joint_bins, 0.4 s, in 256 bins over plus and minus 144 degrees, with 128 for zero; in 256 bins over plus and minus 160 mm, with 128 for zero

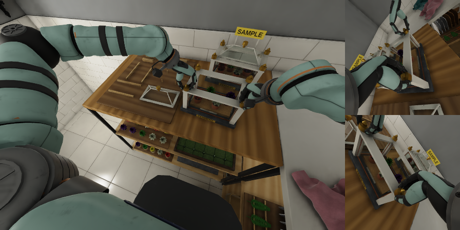R joints 77 57 -55 126 87 -102 99, 483 -102 149, 1 0 -100, 97 25 1, 16, tips 12 27 104, 18 56 105, 3 55 105. L joints 96 69 -83 107 121 -52 0, 511 119 149, 0 0 -100, -40 92 0, 15, tips 13 -26 104, 20 -56 105, 5 -53 104. Torso joints 205. Base. Head 20 47. Camera 156 28 493, 50 23 -83, 34 -94 -6

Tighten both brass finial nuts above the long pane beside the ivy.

132 127 123 128 131 120 144 2 129 128 128 128 128 128 128 127 128 125 126 132 124 138 121 114 0 128 122 125 128 132 126 128 131 127 128 128 128 128 128 128
